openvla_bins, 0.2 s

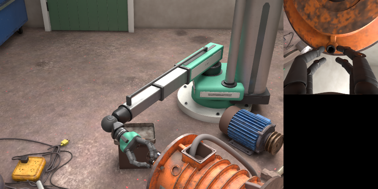R 29 255 1309, 68 53 -52, 63 -78 3, 29, tips 18 -22 146, 18 23 147, -18 21 146, -18 -21 146. Camera 1184, -1 -86 -51

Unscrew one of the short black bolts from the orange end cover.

125 133 129 189 174 89 58 128 128 128 128 128 128 128 129 128 128 128 128
